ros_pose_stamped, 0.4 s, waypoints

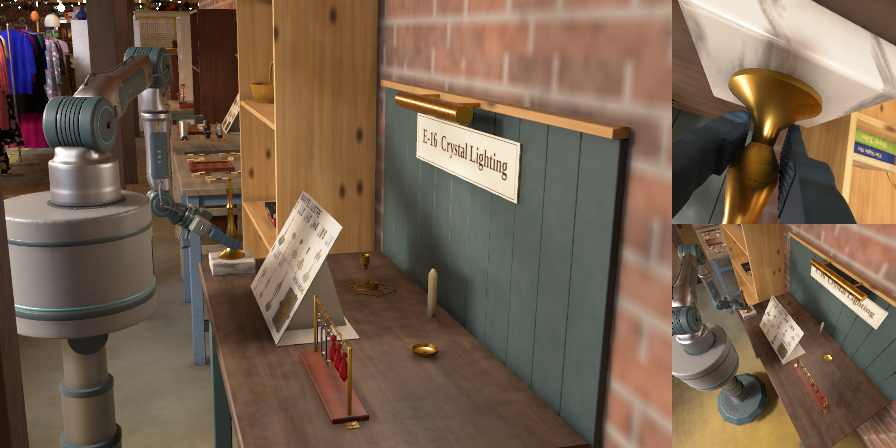R 495 322 74, 83 -9 -55, 10 100 -1, 32. Base. Camera -264 -1781 681, 45 86 -24, 89 -46 0
pose: {position: {x: 0.4946, y: 0.3217, z: 0.0745}, orientation: {x: 0.042, y: 0.881, z: -0.026, w: 0.471}}
gripper: {position: 0.0319}
base: {forward: 0.0000, left: 0.0000, turn_left: 0.000}

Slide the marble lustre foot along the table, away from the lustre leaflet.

pose: {position: {x: 0.4934, y: 0.3218, z: 0.0754}, orientation: {x: 0.041, y: 0.880, z: -0.025, w: 0.472}}
gripper: {position: 0.0480}
base: {forward: 0.0001, left: 0.0004, turn_left: 0.000}
